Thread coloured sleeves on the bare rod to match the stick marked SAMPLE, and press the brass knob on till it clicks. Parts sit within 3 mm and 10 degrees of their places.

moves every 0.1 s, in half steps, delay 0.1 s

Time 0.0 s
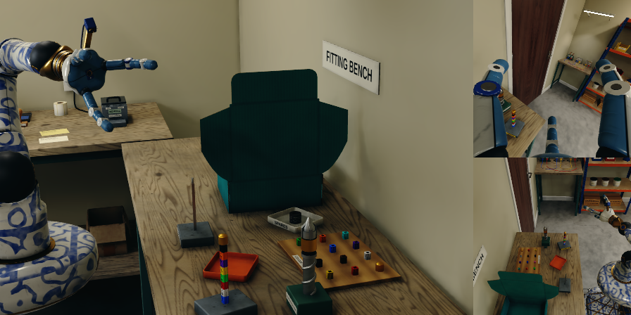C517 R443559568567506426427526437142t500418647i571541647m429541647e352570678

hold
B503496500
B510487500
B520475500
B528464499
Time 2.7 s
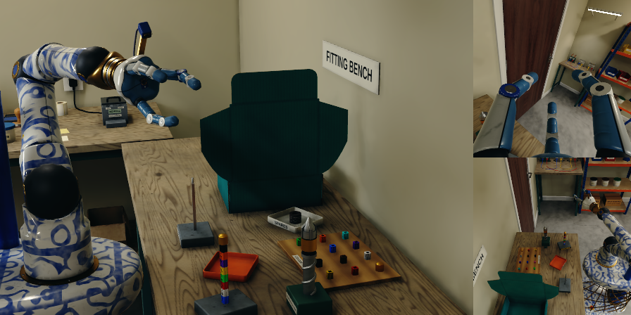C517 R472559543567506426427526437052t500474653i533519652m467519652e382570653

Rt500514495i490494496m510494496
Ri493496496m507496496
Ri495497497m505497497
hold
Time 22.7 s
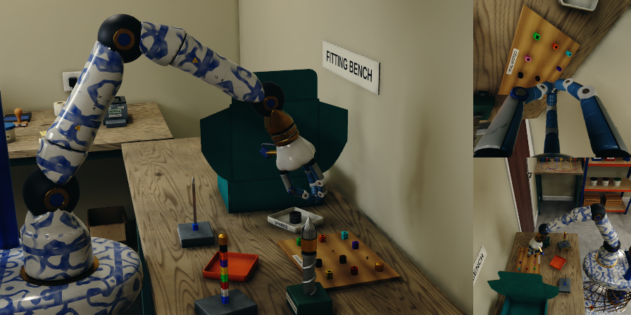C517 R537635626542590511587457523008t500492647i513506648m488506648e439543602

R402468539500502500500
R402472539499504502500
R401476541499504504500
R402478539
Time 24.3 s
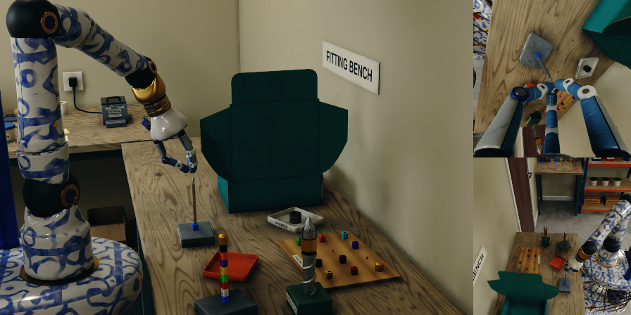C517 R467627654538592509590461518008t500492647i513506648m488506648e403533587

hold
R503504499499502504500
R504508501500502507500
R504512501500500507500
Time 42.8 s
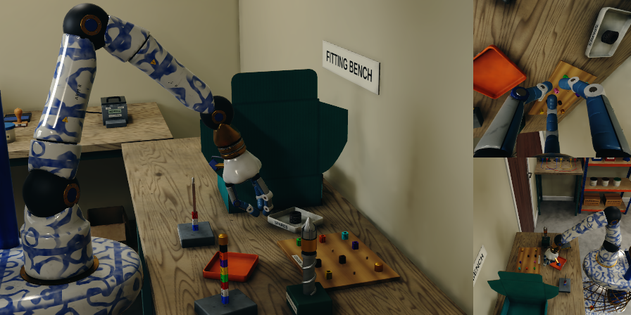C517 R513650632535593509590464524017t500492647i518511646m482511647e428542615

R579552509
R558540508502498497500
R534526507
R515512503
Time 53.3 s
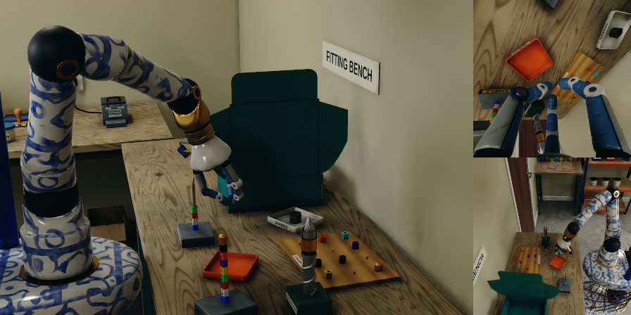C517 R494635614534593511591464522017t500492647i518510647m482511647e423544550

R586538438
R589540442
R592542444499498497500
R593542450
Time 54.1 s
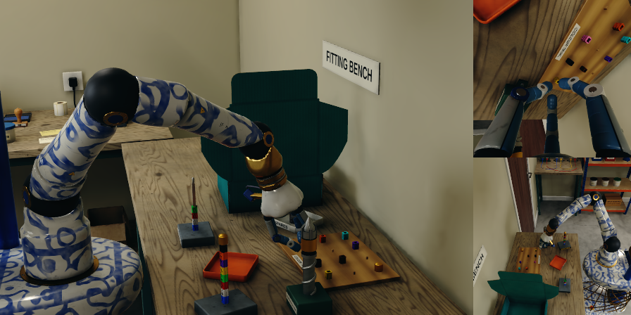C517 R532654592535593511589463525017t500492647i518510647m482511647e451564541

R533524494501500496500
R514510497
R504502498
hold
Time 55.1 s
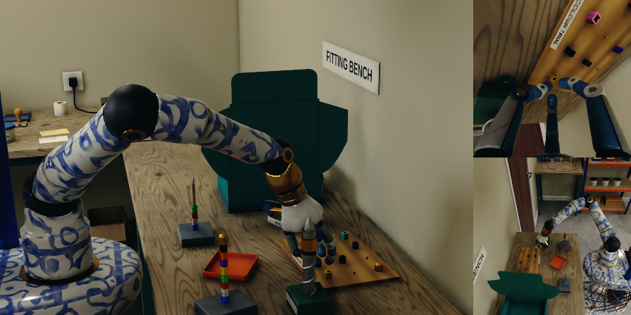C517 R539660591537592511589461525017t500492647i518510647m482511647e455568542

R505528503
R508530503
R509530504
R509522504
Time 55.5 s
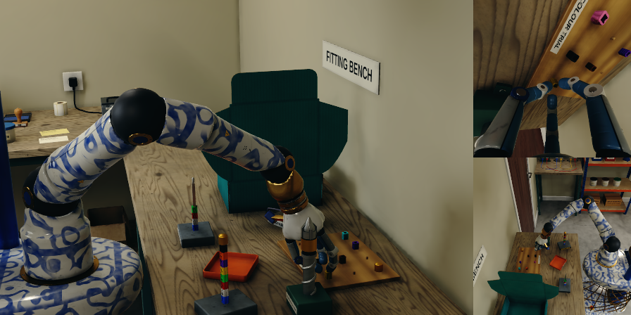C517 R540665592537592510589462524017t500492647i518510647m482511647e458571543

R506514502
hold
hold
R500500500t500499500
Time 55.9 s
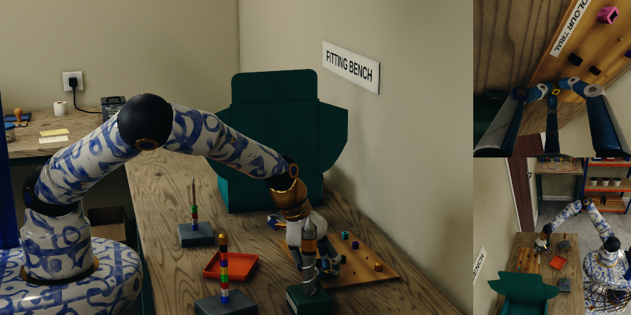C517 R541668592537592510589461524017t500492647i518510647m482511647e459572543

hold
Rt500498499i497499500m502498500
Rt500498500
Rt500499500i497499500m503499500
Rt500501500i498498500m503499500
Rt500502500i498498500m503499500
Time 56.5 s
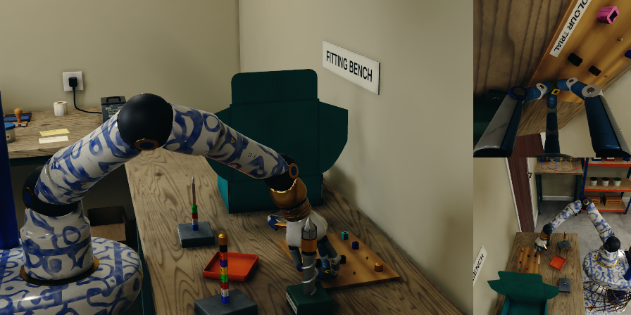C517 R541668592537592510589461524013t500491646i515509647m485509647e459572543

Rt500501501i498498500m502498500
Ri497499500m502498500
Ri497499500m503498500
Rt500499500i497498500
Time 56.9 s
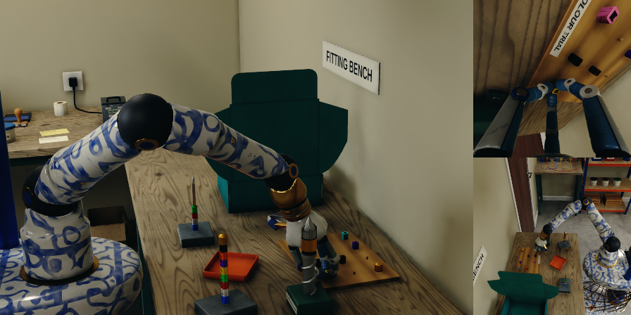C517 R541668592537592510589461524009t500493647i513508647m487507647e459572543

Rt500498500i497498500m504499500
Rm504499499
Rt500499500i496498499m504499499
hold
Rt500501500
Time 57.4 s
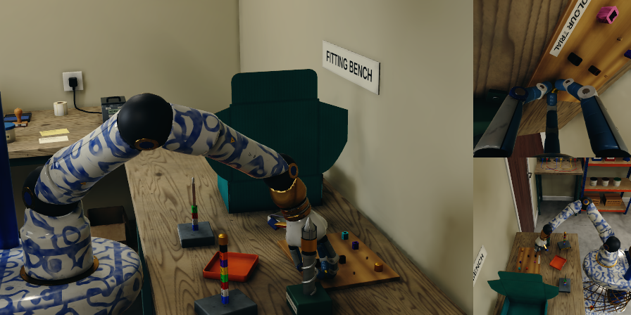C517 R541668592537592510589461524008t500491647i512506648m488507648e459572543

hold
hold
R500490500
R499476502
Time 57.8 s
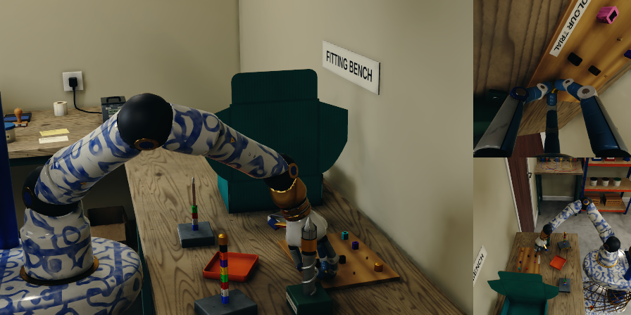C517 R541667592537592510589462524008t500492647i512506648m488507648e459571543

R495454504499502502500
R488434511
R472420522500502500500
R456416535501502498500
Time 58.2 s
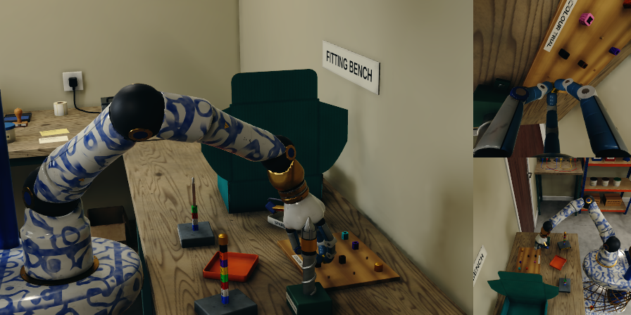C517 R538655594537592510589462524008t500492647i512506648m488507648e454565544

R444420546
R436430553501502498500
R430440559502502497500
R424448564502502497500
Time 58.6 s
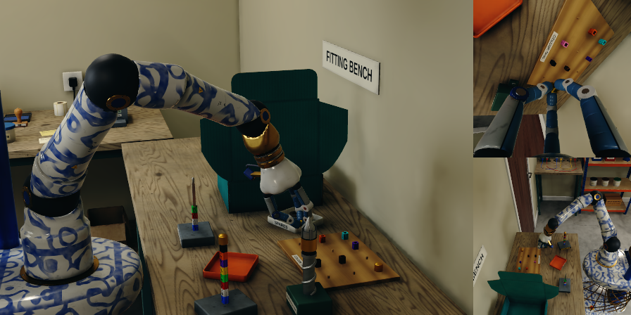C517 R525639605539591510589459522008t500492647i512506648m488507648e442552550

R423454566502502497500e447454534
R422460567501502498500e450460534
R419466568e453466536
R418470570501502503500e459472535
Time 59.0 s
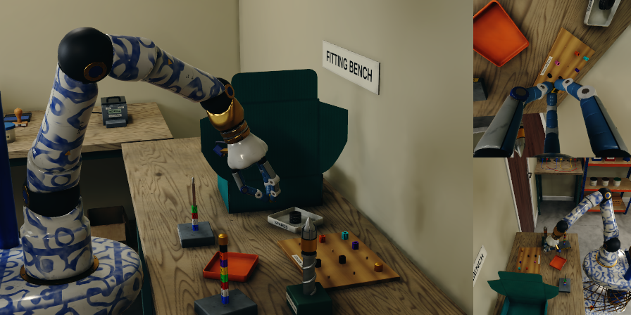C517 R509630619541590510588457520008t500492647i512506648m488507648e431543558

R418472570
R419476571501502506500
R418480572500502507500e481486531
R417484571500502507500e487488530
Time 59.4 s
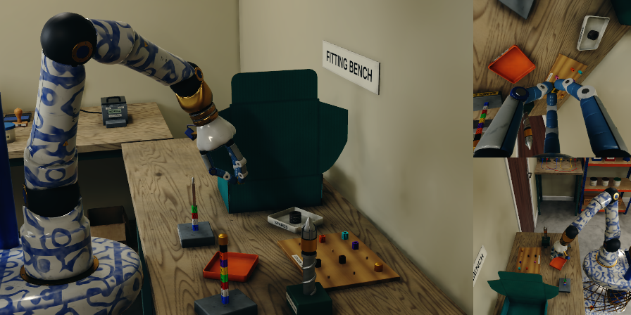C517 R491625633539592509590460519008t500492647i512506648m488507648e424538565

R415488570501502506500e484488533
R417492571e484488540
R422500567502500504500e484488545
R432508560e481490545
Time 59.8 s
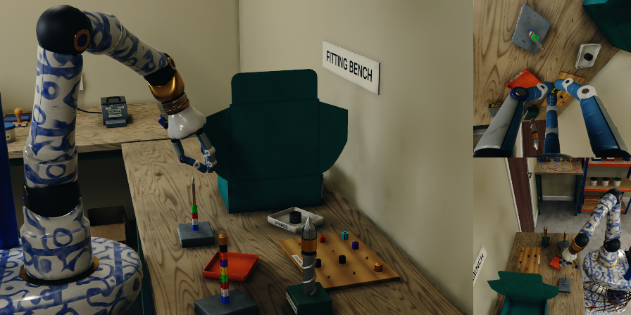C517 R474624648537593508591462518008t500492647i512506648m488507648e420536573

R453514540e484492537
R474516523502502501500e489496526
R489510509
hold
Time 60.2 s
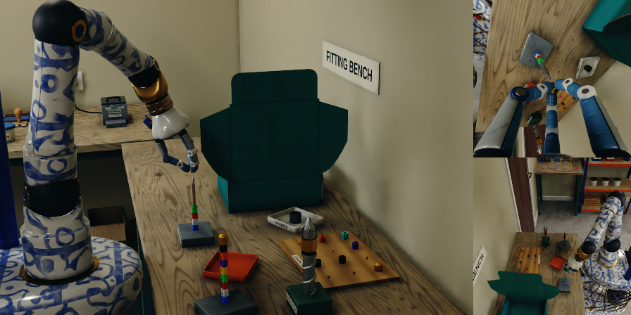C517 R467627654536593508591463517008t500492647i512506648m488507648e417534580

hold
R501500498
R501502498
R501506498499502504500
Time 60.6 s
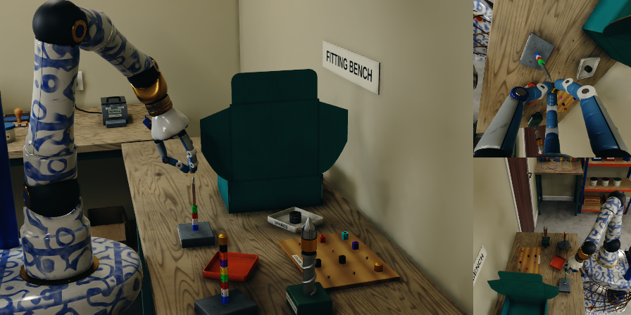C517 R467627654536593509591463517008t500492647i512506648m488507648e417534579

R503512499500504507500
R502516501501504506500
R500518500
R501518498
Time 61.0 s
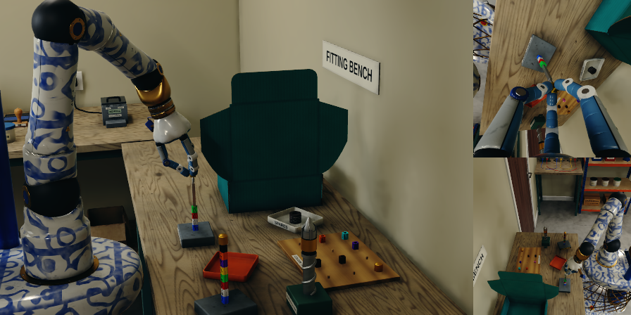C517 R467630654533594508593466515008t500492647i512506648m488507648e416534583

R501520498
R500522500
R500524500
R497536501
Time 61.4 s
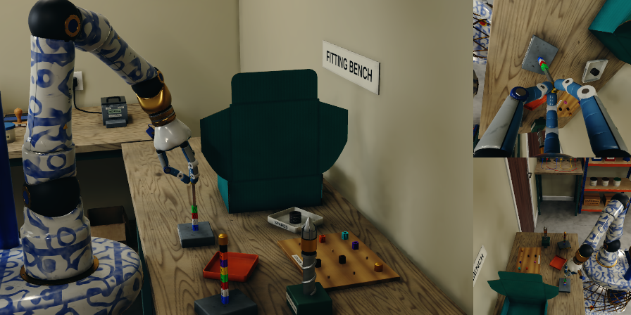C517 R467635653533594508593466514008t500492647i512506648m488507648e413533588

R497550501
R500552500e439508589
R503548499
R501534498
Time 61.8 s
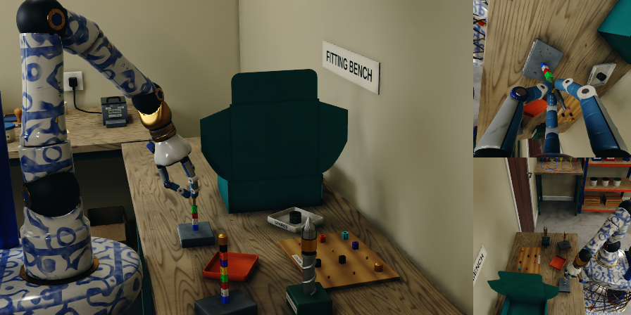C517 R467645654533594508593466514008t500492647i512506648m488507648e402535604

R501522498
R500510500
R500504500
hold
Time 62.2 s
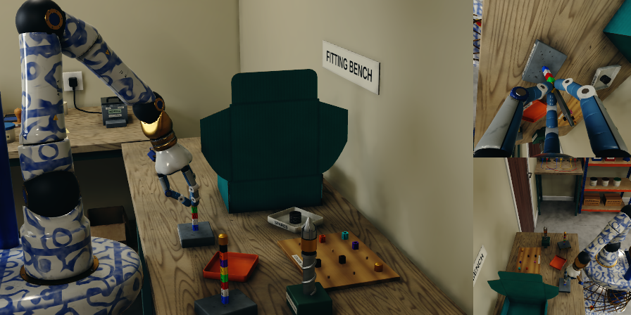C517 R467648654533594508593466514007t500492647i513506648m488507648e401536608

hold
Ri503501500m497501500
hold
Ri503502500m497502500
Ri502502500m498502500
Ri503502500m497502500
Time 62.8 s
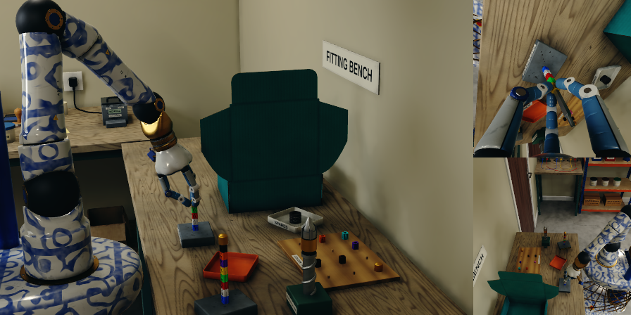C517 R467648654533594508593466514013t500492647i516508648m484509648e401536608

Ri502501500m498501500
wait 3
R488496499
R476490496
R471484490i500501500
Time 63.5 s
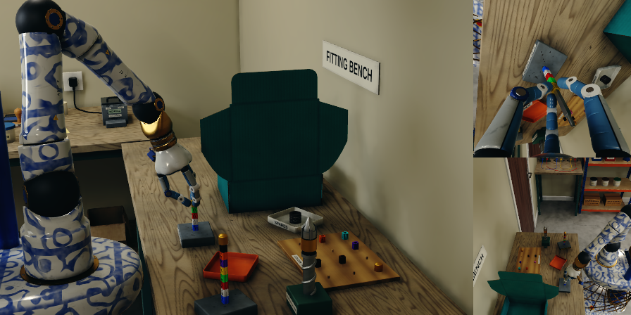C517 R466648654533594508593466514015t500492647i517508648m483509648e401535604

R470486484497500501500i501501499m499501499e465498481
R482468477i501502499e413508506
R496440471501500498500e393512499
R521428459503498499500e418512492
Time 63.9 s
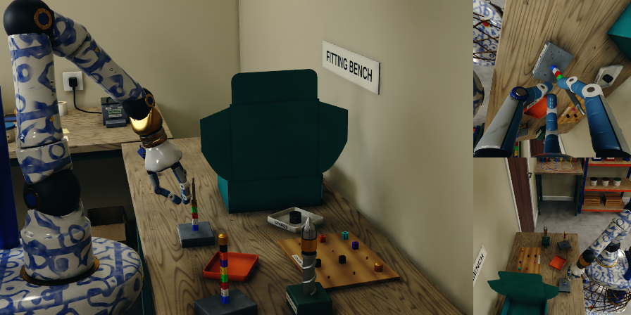C517 R461642650533594507593466515016t500492647i518510647m482510647e388535601

R551436450501498498500e458510505
R576454453498498499500e504504519
R593480460498498499500e555492519
R591502470498498499500
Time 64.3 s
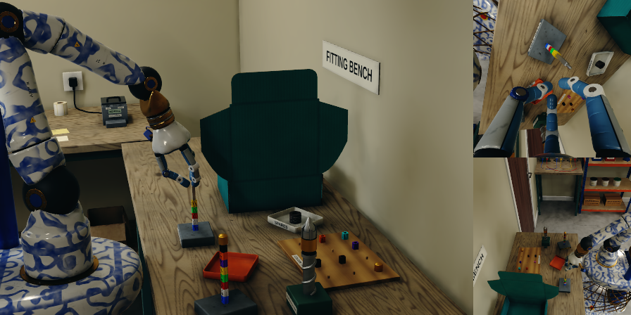C517 R473631640533594509592465516017t500492647i518510647m482510647e388536603

R566510482
R540510491499500497500
R529510496499498497500
R532512496
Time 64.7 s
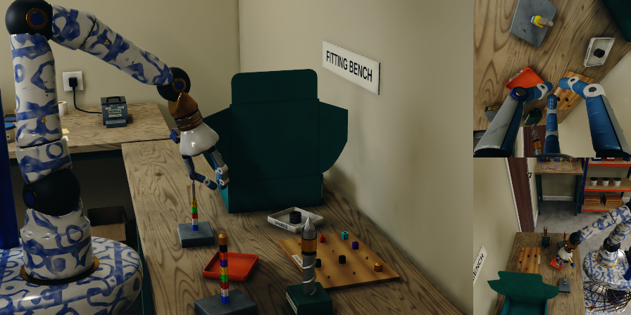C517 R485633637534594509592465517017t500492647i518510647m482510647e401534600

R534508497499500497500e544498479
R534508497e524504514
R544516496501498498500e515512559
R561526493e528518580
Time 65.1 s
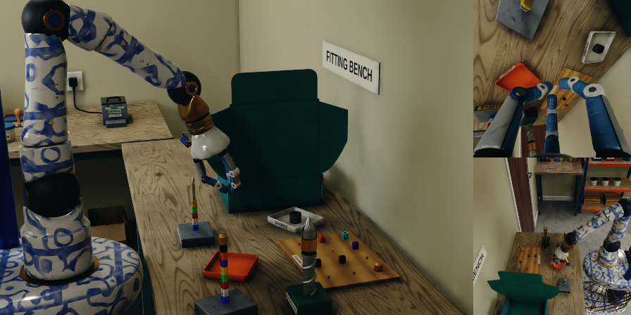C517 R491634636535593509592464518017t500492647i518510647m482510647e407534599

R570530490500498500500
R581534488
R593538489501496498500
R601542487499496497500
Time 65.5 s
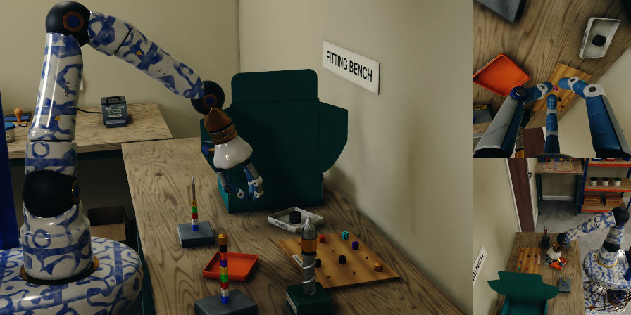C517 R506640635535593509591464519017t500492647i518510647m482510647e416539615

R602542486501496496500
R602540486
R602538486502498497500
R603538484499496497500
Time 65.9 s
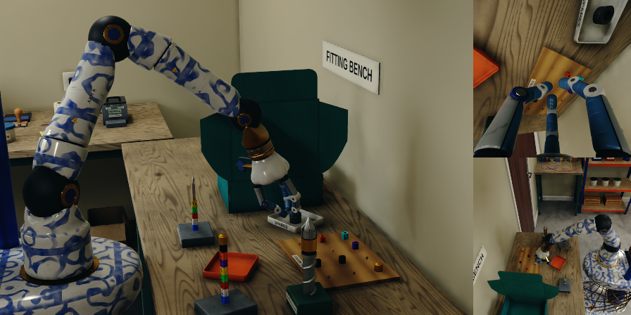C517 R530650632536593509590463522017t500492647i518510647m482510647e440551623

R602534483
R596530481501498496500
R586528484
R564520488
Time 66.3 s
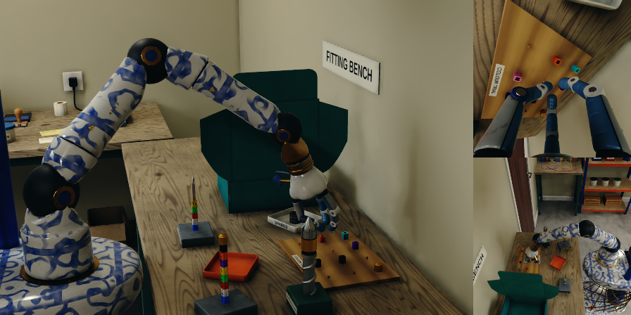C517 R548657629537593510590462524017t500492647i518510647m482510647e454560623

R540514491
R518506495
hold
hold
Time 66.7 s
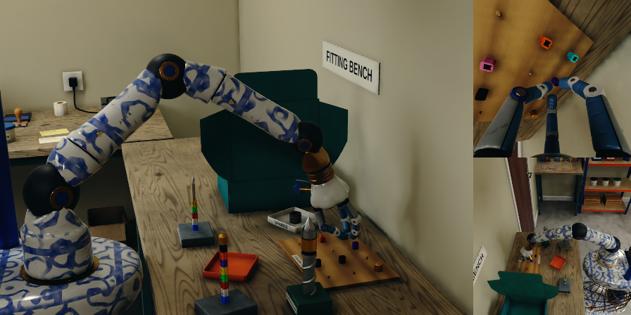C517 R558661627537592510589461524017t500492647i518510647m482510647e461567622

hold
R500498500500498500500
hold
R503502499
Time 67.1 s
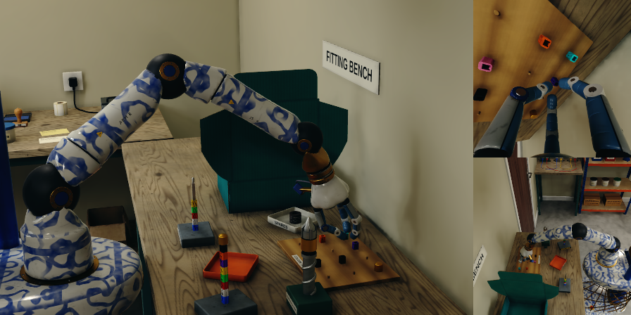C517 R558660628538592510589461524017t500492647i518510647m482510647e461567622

R506506499
R510512500
R513518499
R512524501
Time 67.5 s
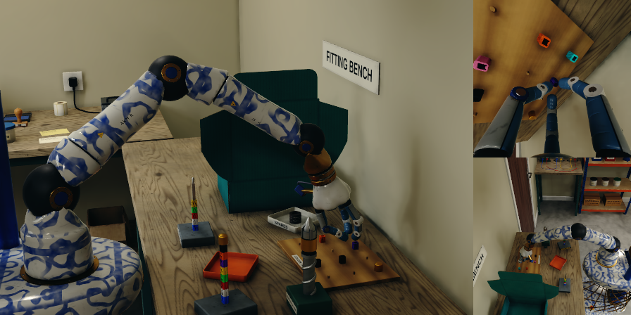C517 R559662628538592510589461525017t500492647i518510647m482510647e463569622

R511524502
R509518501
R506512502
hold
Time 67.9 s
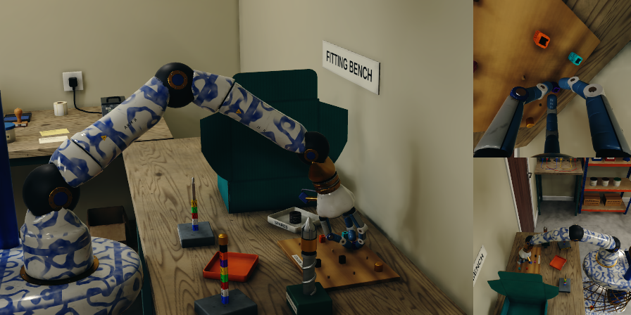C517 R562667628537592510589461525017t500492647i518510647m482510647e466573622

R500502500
hold
Rt500499500
hold
Rt500498501
Rt500497501i497499500m503499500
Rt500497502
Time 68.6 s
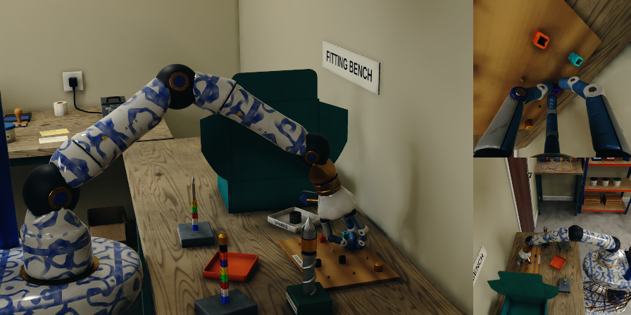C517 R562667628538592510589461524016t500492646i518510647m482510647e466573622

hold
Ri498498500m502498500
Ri498498500m502498500
Rt500498501i498498500m502498500
Ri497499500m503499500
Ri497499500m503499500
